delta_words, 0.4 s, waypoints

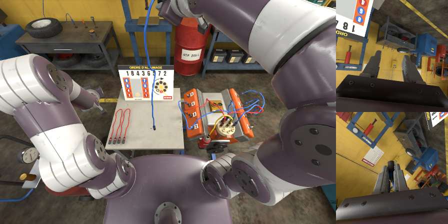R -17 146 487, -41 33 85, -45 74 -50, 15. L -395 511 461, -39 54 75, -89 0 -46, 50. Base. Head 0 57. Camera 1746, 0 84 54, 100 0 0

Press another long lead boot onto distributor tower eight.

R right 0 tipaway 0 close 15 L right 0
